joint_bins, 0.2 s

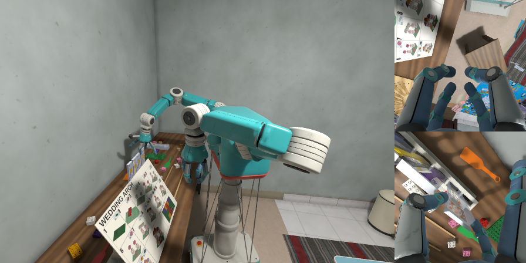R joints 103 43 -107 86 -80 60 -16, 554 -163 193, 20 -2 -98, -24 -97 -3, 51, tips 0 -32 123, 88 0 115, 0 32 123, -87 0 115. L joints 66 112 -42 128 -60 96 -89, 285 411 360, 0 0 -100, -62 -78 0, 23, tips 0 18 123, 18 0 123, 0 -18 123, -18 0 123. Torso joints 449. Base. Camera 348 931 710, -12 -93 -33, -99 12 3

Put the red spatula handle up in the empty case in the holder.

129 128 128 128 128 129 128 104 128 128 128 130 128 127 128 128 128 126 128 127 128 128 128 128 128 128 128 47 128 128 128 128 128 128 128 128 128 128 128 128 128 128 128 128
